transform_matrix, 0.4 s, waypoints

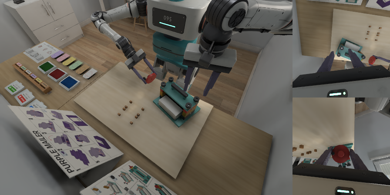R 361 30 91, 7 81 -59, -90 30 32, 72. L 470 321 290, 0 0 -100, 28 -96 0, 60. Base. Camera 818 380 681, -45 -39 -81, -60 80 -5
right matrix: -0.434 -0.899 0.065 0.361 -0.507 0.303 0.807 0.030 -0.745 0.317 -0.587 0.091; gripper: 0.072
left matrix: 0.959 0.285 0.000 0.470 0.285 -0.959 -0.001 0.321 0.000 0.001 -1.000 0.290; gripper: 0.060
base: 0.000 0.000 0.000

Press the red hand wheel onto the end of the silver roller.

right matrix: -0.342 -0.931 0.130 0.356 -0.344 0.253 0.904 0.074 -0.875 0.264 -0.406 0.097; gripper: 0.062
